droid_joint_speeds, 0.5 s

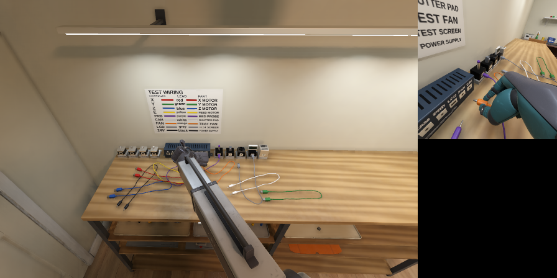R joints -8 78 170 -47 -68 130, 779 -35 915, 50 -5 -86, -13 -99 -1, 0, tips 17 38 121, 17 61 122, 7 32 70, -8 29 65, -17 31 57. Torso joints 714. Base. Camera 36 146 1704, 74 -23 -64, -30 -95 0

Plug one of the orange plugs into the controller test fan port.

[0.01, -0.03, 0.090, -0.01, -0.14, 0.19, 1.00, -0.002, -0.020, 0.010, -0.005, 0.019, 0.006, 0.000, 0.000, 0.000, 0.000, 0.000, 0.000, 0.000, 0.000, 0.000, 0.000, 0.000, 0.000, 0.000]
